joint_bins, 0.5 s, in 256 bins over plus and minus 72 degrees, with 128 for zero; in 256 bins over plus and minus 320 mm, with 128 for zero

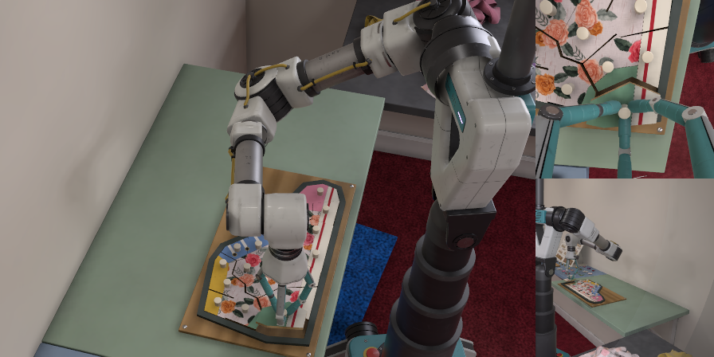R joints 59 13 -79 103 -119 99 129, 338 109 62, 0 0 -100, -72 70 0, 10, tips 0 -12 199, 10 5 199, -10 5 199. Torso joints 413. Base. Camera 462 1004 1420, -7 -68 -73, -100 9 1

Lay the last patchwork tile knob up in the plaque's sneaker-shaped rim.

127 128 127 127 127 127 128 0 128 128 128 128 128 128 128 128 128 128 128 128 128
